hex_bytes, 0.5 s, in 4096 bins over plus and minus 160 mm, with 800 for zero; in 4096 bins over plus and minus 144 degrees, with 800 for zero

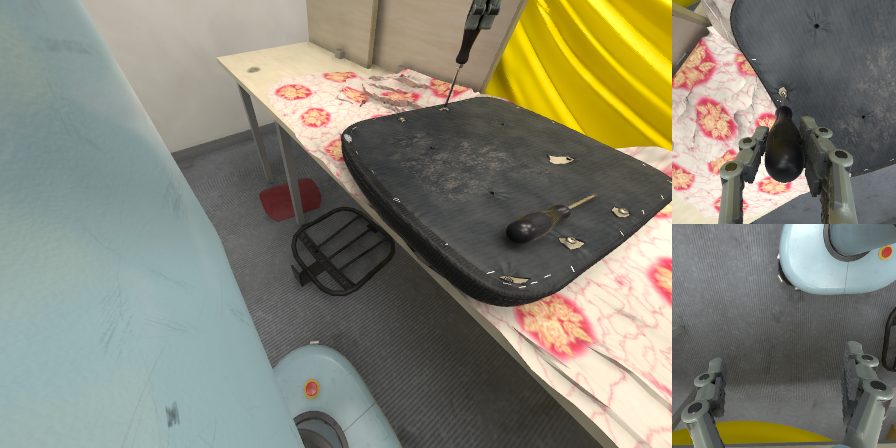R 252 360 -198, 0 100 0, -55 0 83, 104. L 277 95 588, 2 100 2, -17 2 -98, 32. Camera 1078, 0 78 62, 100 0 0

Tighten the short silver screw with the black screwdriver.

8008008008008008000007FC80882780080080BC6A
